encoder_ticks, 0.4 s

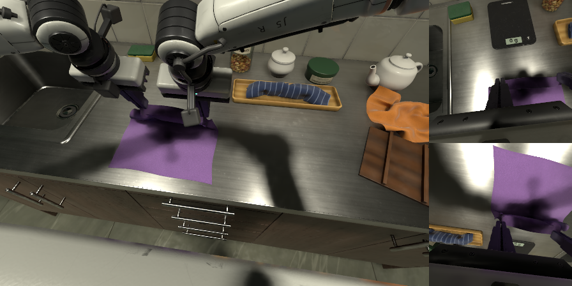R joints 115 -6 -113 89 -88 66 94, 485 85 983, 40 0 -92, -1 100 0, 3. L joints 102 60 -102 119 74 -75 -118, 493 253 982, 39 0 -92, 0 -100 0, 3. Torso joints 383. Base. Head 8 55. Camera 141 10 1341, 57 8 -82, 14 -99 0
3353,1984,757,3059,1041,2802,3113,3,3211,2727,891,3407,2894,1199,710,3,383,0,0,2048,2138,2673

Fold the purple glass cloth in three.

3391,1947,726,3181,937,2795,3305,5,3180,2805,866,3562,2723,1221,821,5,383,0,0,2048,2136,2673
